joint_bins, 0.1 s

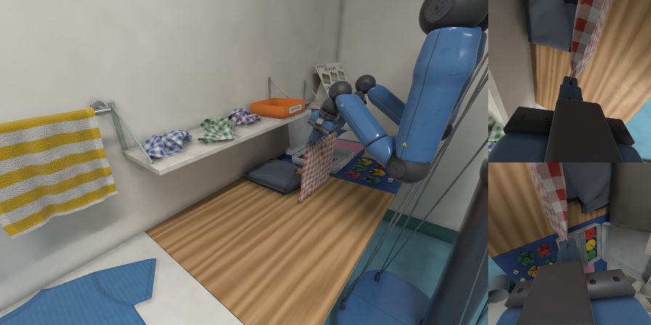R joints -19 -5 134 -8 -105 -75, 439 -127 1084, 43 0 -90, 90 1 43, 2. L joints -22 -4 133 -10 -105 -73, 439 111 1085, 43 0 -90, -90 0 -43, 2. Torso joints 814. Base. Camera 3 920 1408, 66 -63 -41, -71 -70 -6

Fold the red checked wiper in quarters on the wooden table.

128 128 128 128 128 128 0 128 128 128 128 128 128 0 128 123 139 124
